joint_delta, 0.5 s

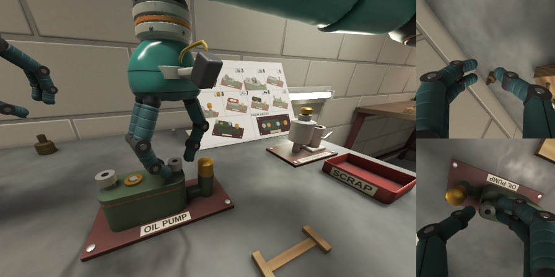R joints 95 27 -65 103 -96 98 141, 381 44 911, -3 0 -100, -68 73 2, 30, tips 0 -23 145, 12 25 146, -12 23 146. L joints 80 98 -60 138 -115 72 -129, 459 318 984, 55 9 -83, -80 32 -50, 23, tips 0 21 145, 12 -20 147, -12 -19 146. Torso joints 446. Base. Camera 198 -1 1022, 92 -1 -39, -2 -100 0

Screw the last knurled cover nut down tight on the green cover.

R512515512520506507502499t500500500i500497500m500499501 L500500500500500501500499t500500500i500500500m500501500 B500500500
